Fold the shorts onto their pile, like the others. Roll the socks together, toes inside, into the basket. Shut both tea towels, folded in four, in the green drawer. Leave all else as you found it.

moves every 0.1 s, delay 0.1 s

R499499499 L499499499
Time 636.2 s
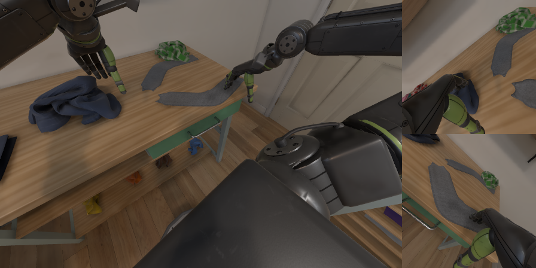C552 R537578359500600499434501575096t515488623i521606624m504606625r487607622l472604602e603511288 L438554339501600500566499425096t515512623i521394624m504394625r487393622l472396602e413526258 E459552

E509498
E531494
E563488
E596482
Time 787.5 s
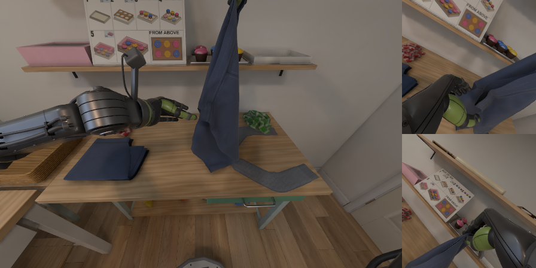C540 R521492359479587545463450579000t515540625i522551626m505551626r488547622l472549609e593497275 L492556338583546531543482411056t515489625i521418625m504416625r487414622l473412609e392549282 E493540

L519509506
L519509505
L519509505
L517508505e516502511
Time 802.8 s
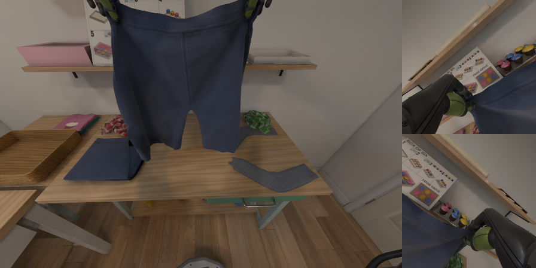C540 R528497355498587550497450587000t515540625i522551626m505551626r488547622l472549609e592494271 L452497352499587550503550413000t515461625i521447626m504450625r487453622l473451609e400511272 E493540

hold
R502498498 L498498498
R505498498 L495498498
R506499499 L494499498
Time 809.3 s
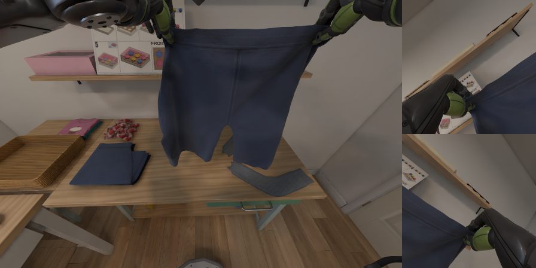C540 R564508337508568573506426567000t515540625i522551626m505551626r488547622l472549609e623520254 L484508345508568573494573432000t515461625i521447626m504450625r487453622l473451609e405513278 E493540

R519506487505503499500 L520506493506503499500e511499507
R518506487505502499500 L520507493505503499500
R518506487505502500500 L520506494505502500500
R519506487505503500500 L520506494505502500500
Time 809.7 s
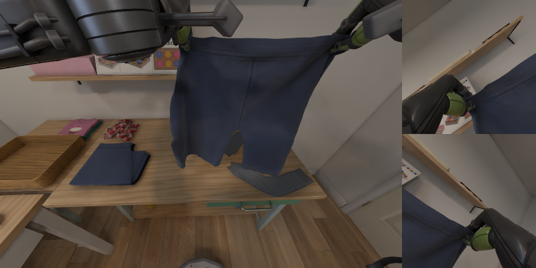C540 R573512332511562578508421561000t515540625i522551626m505551626r488547622l472549609e629532251 L494511343511562577492578438000t515461625i521447626m504450625r487453622l472451609e409512281 E493540

R518506488505503499500 L519505494505502499500
R510503492 L511503496
R502500496501500500500 L503500498501501500500
hold
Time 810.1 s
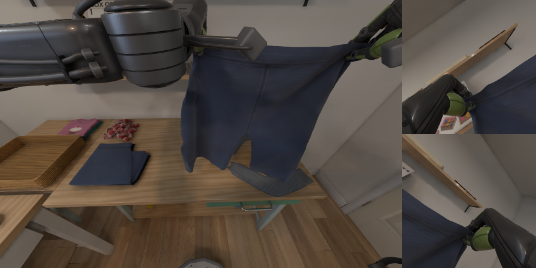C540 R579514329513557581509418556000t515540625i522551626m505551626r488547622l472549609e631545250 L501513342513558580491581443000t515461625i521447626m504450625r487453622l473451609e414513284 E493540

hold
hold
L499499498
R500498499
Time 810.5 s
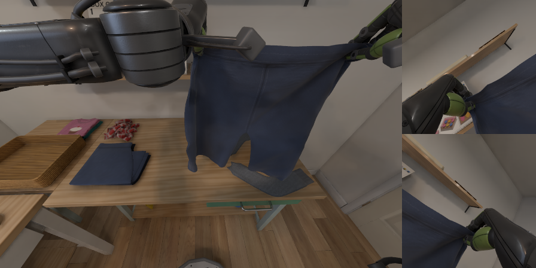C540 R579514329513557581509418556000t515540625i522551626m505551626r488547622l472549609e632545250 L501513342514558580491581443000t515461625i521447626m504450625r487453622l473451609e415513284 E493540

hold
hold
hold
hold
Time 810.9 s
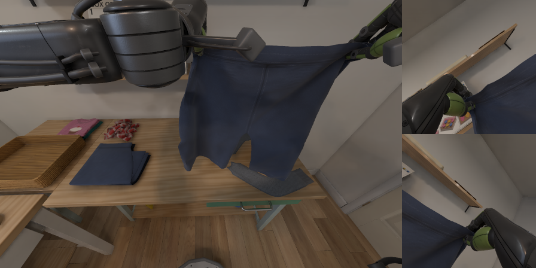C540 R579514329513557581509418557000t515540625i522551626m505551626r488547622l472549609e632545250 L500513342514558580491581443000t515461625i521447626m504450625r487453622l473451609e414513284 E493540

hold
hold
hold
hold
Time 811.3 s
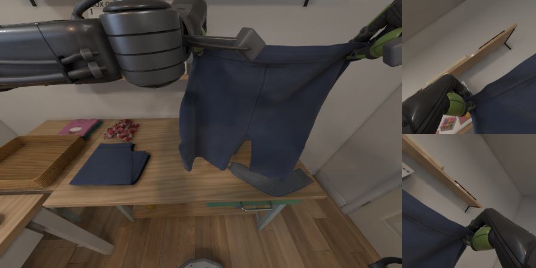C540 R579514329513557581509418557000t515540625i522551626m505551626r488547622l472549609e632545250 L500513342514558580491581443000t515461625i521447626m504450625r487453622l473451609e414513284 E493540

hold
hold
hold
hold
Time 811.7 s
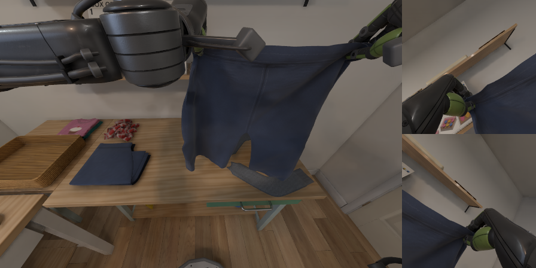C540 R579514329513557581509418557000t515540625i522551626m505551626r488547622l472549609e632545250 L500513342514558580491581443000t515461625i521447626m504450625r487453622l473451609e414513284 E493540

hold
hold
hold
hold
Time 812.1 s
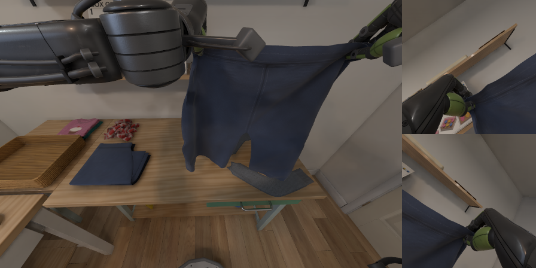C540 R579514329513557581509418557000t515540625i522551626m505551626r488547622l472549609e632545250 L500513342514558580491581443000t515461625i521447626m504450625r487453622l473451609e414513284 E493540

hold
hold
hold
hold
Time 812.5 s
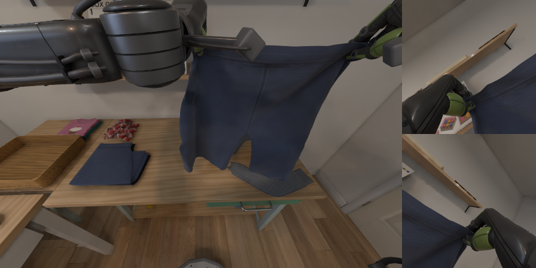C540 R579514329513557581509418557000t515540625i522551626m505551626r488547622l472549609e632545250 L500513342514558580491581443000t515461625i521447626m504450625r487453622l473451609e414513284 E493540

hold
hold
hold
hold
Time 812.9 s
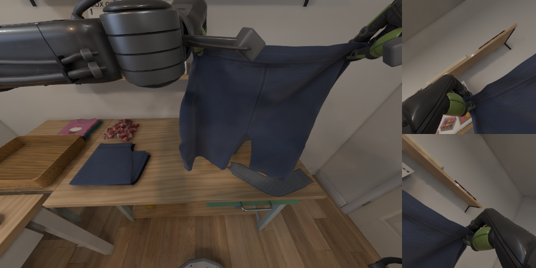C540 R579514329513557581509418557000t515540625i522551626m505551626r488547622l472549609e632545250 L500513342514558580491581443000t515461625i521447626m504450625r487453622l473451609e414513284 E493540

hold
hold
hold
hold
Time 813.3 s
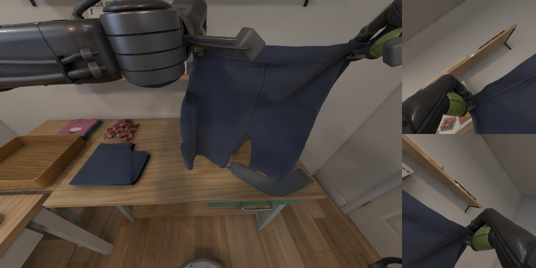C540 R579514329513557581509418557000t515540625i522551626m505551626r488547622l472549609e632545250 L500513342514558580491581443000t515461625i521447626m504450625r487453622l473451609e414513284 E493540

hold
hold
hold
hold
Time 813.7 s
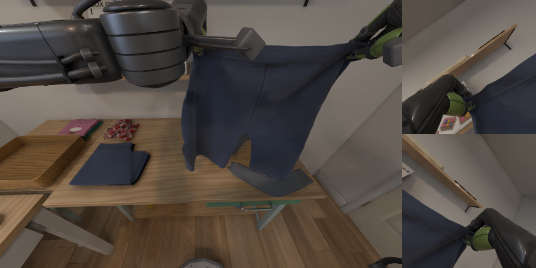C540 R579514329513557581509418557000t515540625i522551626m505551626r488547622l472549609e632545250 L500513342514558580491581443000t515461625i521447626m504450625r487453622l473451609e414513284 E493540

L499498498
L502498498
L506499497
L508499497
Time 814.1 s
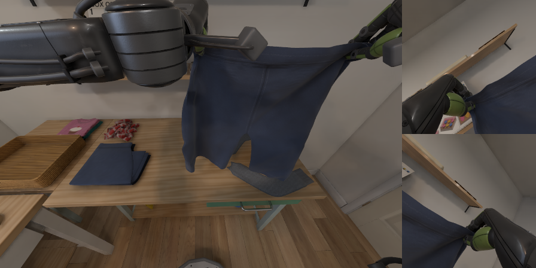C540 R579514329513557581509418557000t515540625i522551626m505551626r488547622l472549609e632545250 L501513342514558580491581443000t515461625i521447626m504450625r487453622l473451609e415513284 E493540

L508499497
L507498497
L507498496e509495500
L507498496
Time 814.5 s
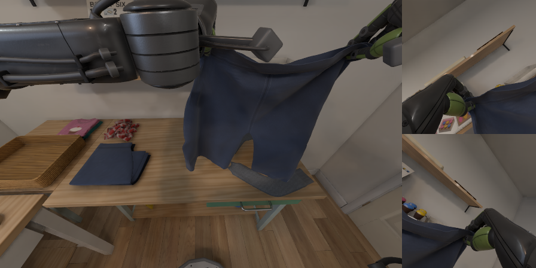C540 R579514329513557581509418557000t515540625i522551626m505551626r488547622l472549609e632545250 L505513341514558580491581443000t515461625i521447626m504450625r487453622l473451609e418512285 E493540

L506499497
hold
L500499498
hold
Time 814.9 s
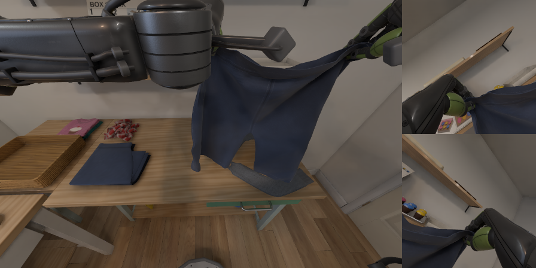C540 R579513329513557581509418557000t515540625i522551626m505551626r488547622l472549609e631545250 L508513341513558580491581443000t515461625i521447626m504450625r487453622l473451609e421511286 E493540

hold
hold
hold
L498498498
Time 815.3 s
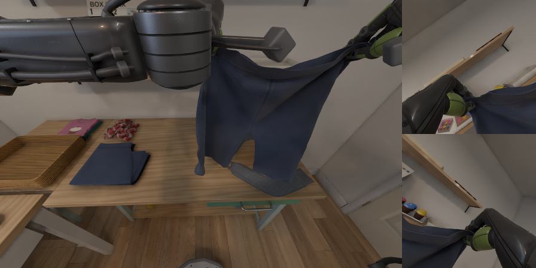C540 R579513329513557581509418557000t515540625i522551626m505551626r488547622l472549609e632545250 L508513341514558580491581443000t515461625i521447626m504450625r487453622l473451609e421511286 E493540

hold
hold
hold
hold
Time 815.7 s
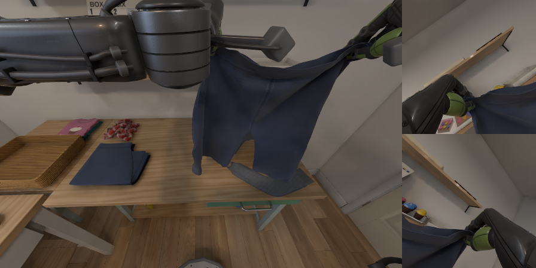C540 R579513329513557581509418557000t515540625i522551626m505551626r488547622l472549609e632545250 L507513341514558580491581443000t515461625i521447626m504450625r487453622l473451609e421511285 E493540

hold
hold
hold
hold
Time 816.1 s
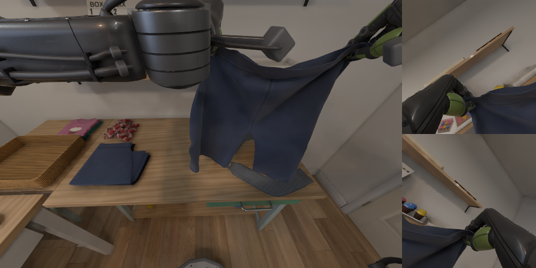C540 R579513329513557581509418557000t515540625i522551626m505551626r488547622l472549609e632545250 L507513341514558580491581443000t515461625i521447626m504450625r487453622l473451609e421511285 E493540

hold
hold
hold
hold
hold
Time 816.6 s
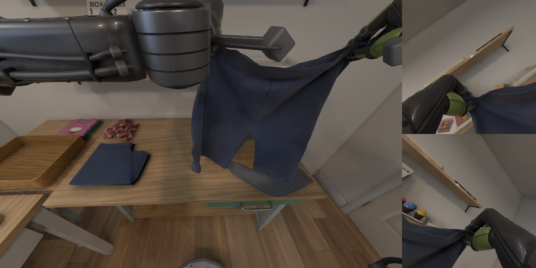C540 R579513329513557581509418557000t515540625i522551626m505551626r488547622l472549609e632545250 L507513341514558580491581443000t515461625i521447626m504450625r487453622l473451609e421511285 E493540

hold
hold
hold
hold
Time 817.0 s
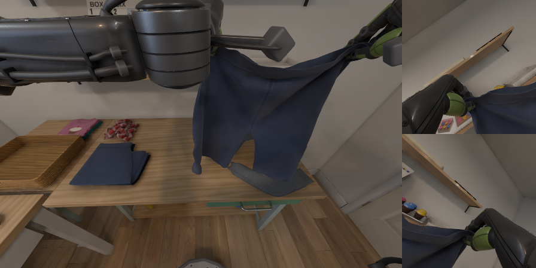C540 R579513329513557581509418557000t515540625i522551626m505551626r488547622l472549609e632545250 L507513341514558580491581443000t515461625i521447626m504450625r487453622l473451609e421511285 E493540

hold
hold
hold
hold
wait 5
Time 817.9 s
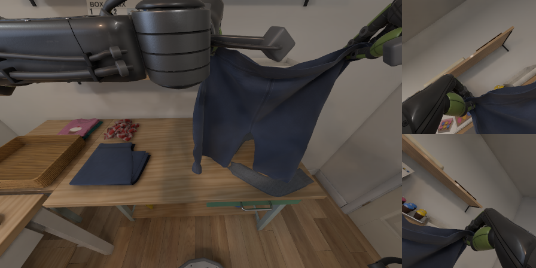C540 R579513329513557581509418557000t515540625i522551626m505551626r488547622l472549609e632545250 L507513341514558580491581443000t515461625i521447626m504450625r487453622l473451609e421511285 E493540

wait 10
R499499498
R500499498500501500500
R502499497
R503498497501501500500
R504499497501501500500
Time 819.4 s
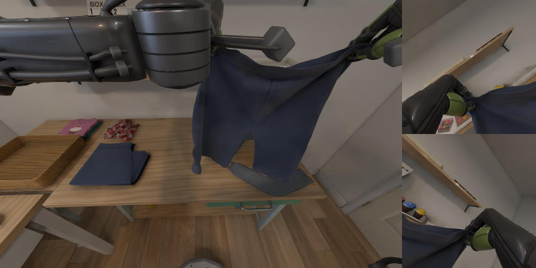C540 R580514329514557581510418557000t515540625i522551626m505551626r488547622l472549609e632545250 L507513341514558580491581443000t515461625i521447626m504450625r487453622l473451609e421511285 E493540

R505499497500502500500
R505499497
R506499497500502500500
R506500497
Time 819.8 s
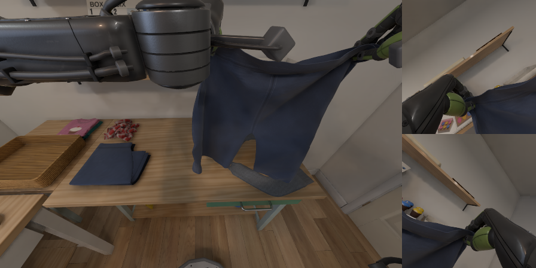C540 R583514328515557581511418556000t515540625i522551626m505551626r488547622l472549609e632547250 L507513341514558580491581443000t515461625i521447626m504450625r487453622l473451609e421511285 E493540

R506501497500501499500
R505501497500501500500
R504500498500501500500
R502500498
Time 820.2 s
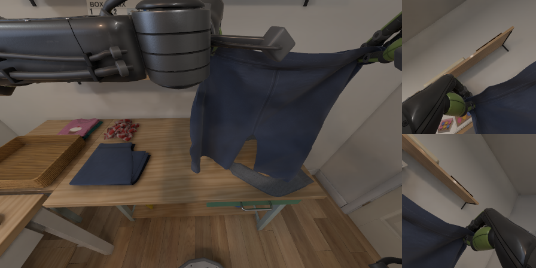C540 R586515328517557580512418556000t515540625i522551626m505551626r488547622l472549609e632551250 L507513341514558580491581443000t515461625i521447626m504450625r487453622l473451609e421511285 E493540

R501501498e500506500
R500501499e499510508 Le501501501
Re498511511
R496498500501499500500e497511517 Le501500501
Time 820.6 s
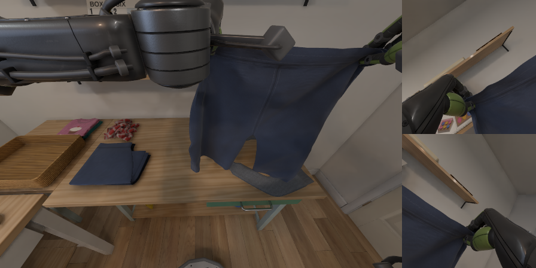C540 R587516328517557580513418556000t515540625i522551626m505551626r488547622l472549609e632553250 L507513341514558580491581443000t515461625i521447626m504450625r487453622l473451609e421511286 E493540

R491499501500498499500e498505510
R489498502e499498504
R490496500500498499500e499498504
R492497499500498500500e498503510 Le501500500
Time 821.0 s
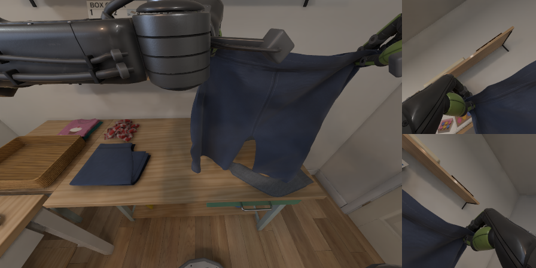C540 R585516328516557580511418556000t515540625i522551626m505551626r488547622l472549609e632554253 L507514341514558580491581443000t515461625i521447626m504450625r487453622l473451609e421511286 E493540

R492497500e497503512 Le501500499
R492495500501499500500e497501511
R493495499501499500500e497500508
R493496499500499500500e497498504
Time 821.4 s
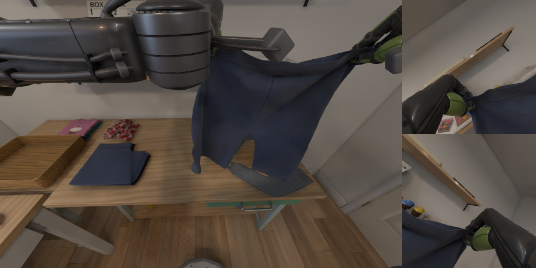C540 R583515329515557581510418556000t515540625i522551626m505551626r488547622l472549609e631554257 L507513341514558580491581443000t515461625i521447626m504450625r487453622l473451609e421511285 E493540

R493495498500499500500e499497504
R494495498e499498504
R495496498e499498503
R496496498500499500500e500498500
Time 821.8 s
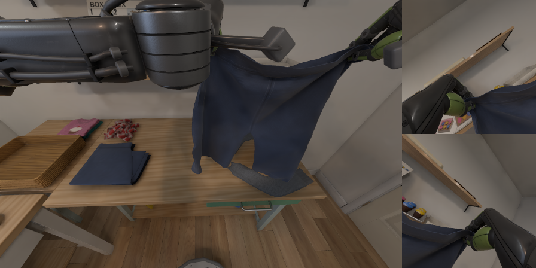C540 R580514329514557581510418557000t515540625i522551626m505551626r488547622l472549609e630553260 L507513341514558580491581443000t515461625i521447626m504450625r487453622l473451609e421511285 E493540

R496497498e500499500
Re499499501
hold
hold
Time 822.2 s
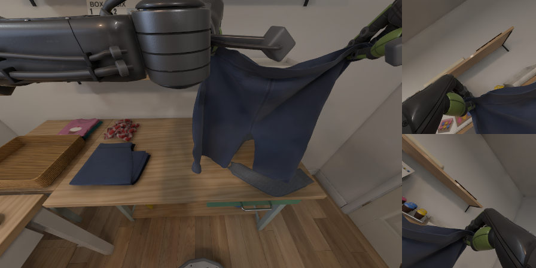C540 R579514329513558581509418557000t515540625i522551626m505551626r488547622l472549609e630552261 L507513341514558580491581443000t515461625i521447626m504450625r487453622l473451609e421511285 E493540

hold
hold
hold
R497498498
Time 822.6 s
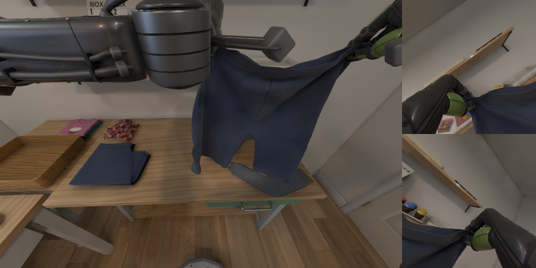C540 R579514329513558581509418557000t515540625i522551626m505551626r488547622l472549609e630552261 L507513341514558580491581443000t515461625i521447626m504450625r487453622l473451609e421511285 E493540

hold
hold
hold
hold
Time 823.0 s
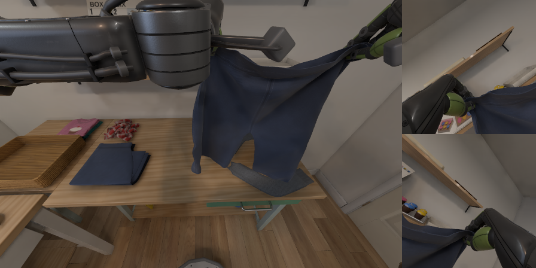C540 R579514329513558581509418557000t515540625i522551626m505551626r488547622l472549609e630552262 L507513341514558580491581443000t515461625i521447626m504450625r487453622l473451609e421511285 E493540

hold
hold
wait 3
R487497502499499500500 L485497498500498500500
R474496505498497500500 L471496497499497500500
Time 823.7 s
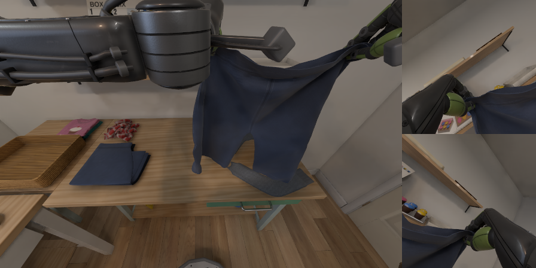C540 R577513330512558581509419557000t515540625i522551626m505551626r488547622l472549609e628552266 L505513341513558580491581443000t515461625i521447626m504450625r487453622l473451609e419511285 E493540

R467495507498496500500 L464496498498497500500e476501489
R468495507499497500500 L464497498498496500500e477501488
R470495506498497500500 L467496497498496500500e479502488
R472495505498497500500e481490526 L469495496498497500500e479504488
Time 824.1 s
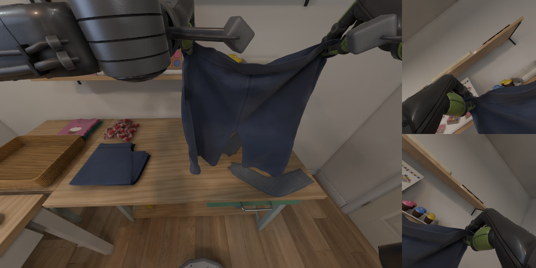C540 R566512333509560580506420560000t515540625i522551626m505551626r488547622l472549609e622550279 L493512340509560579494580440000t515461625i521447626m504450625r487453622l473451609e412512281 E493540

R472495506498497500500 L469495496498497500500e478504488
R471496506498497500500 L468496497498496500500e478505488
R470496507498496500500 L467496498498496500500e479506487
R470496507499496500500 L466497498498496500500e479507486
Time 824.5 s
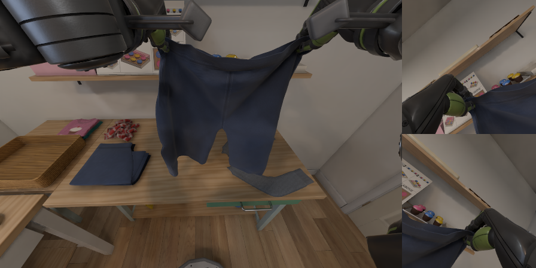C540 R554511336505563578503422563000t515540625i522551626m505551626r488547622l472549609e613545291 L479511340505563578497578437000t515461625i521447626m504450625r487453622l473451609e402514276 E493540

R471495506499496500500 L466496497499496500500e480507485
R471495506498496500500 L467496497498496500500
R471495506498497500500 L467495497498497500500
R471496506498497500500 L468495497498497500500
